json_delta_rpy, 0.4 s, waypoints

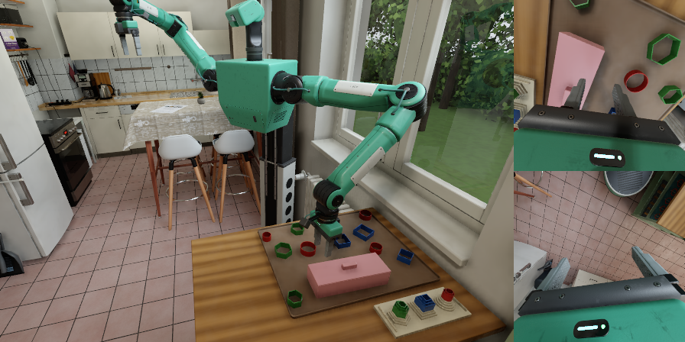R 397 -419 709, 0 0 -100, 0 100 0, 110. L 355 557 123, 0 0 -100, -43 -90 0, 48. Base. Camera 996 850 757, -66 -60 -45, -66 75 -2

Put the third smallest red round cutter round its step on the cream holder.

{"right": {"position": {"x": -0.1, "y": -0.2, "z": 0.0}, "rotation": {"roll": 0.1, "pitch": -0.1, "yaw": 0.0}}, "left": {"position": {"x": -1.9, "y": -152.4, "z": -2.9}, "rotation": {"roll": -0.2, "pitch": 0.0, "yaw": 4.2}}, "base": {"forward": 0.0, "left": 0.1, "turn_left": 0.0}}
